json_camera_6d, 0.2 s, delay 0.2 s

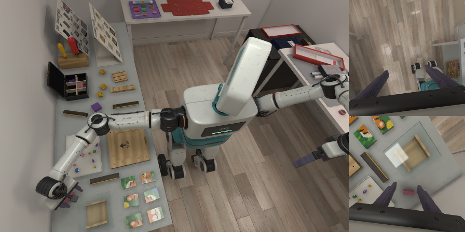R -486 394 919, -9 51 85, -50 72 -49, 72. L 555 184 773, -10 51 85, -97 14 -20, 128. Base. Camera 1121, 10 -51 -85
{"right": {"position": [-0.486, 0.394, 0.919], "rotation": [0.861, 0.472, -0.191, -0.500, 0.716, -0.487], "gripper": 0.072}, "left": {"position": [0.555, 0.184, 0.773], "rotation": [0.225, 0.846, -0.483, -0.969, 0.142, -0.202], "gripper": 0.128}, "base": [0.000, 0.000, 0.000]}

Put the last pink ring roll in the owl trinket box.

{"right": {"position": [-0.530, 0.391, 0.939], "rotation": [0.894, 0.423, -0.148, -0.436, 0.744, -0.506], "gripper": 0.072}, "left": {"position": [0.555, 0.184, 0.773], "rotation": [0.225, 0.847, -0.483, -0.969, 0.142, -0.202], "gripper": 0.128}, "base": [0.000, 0.000, 0.000]}
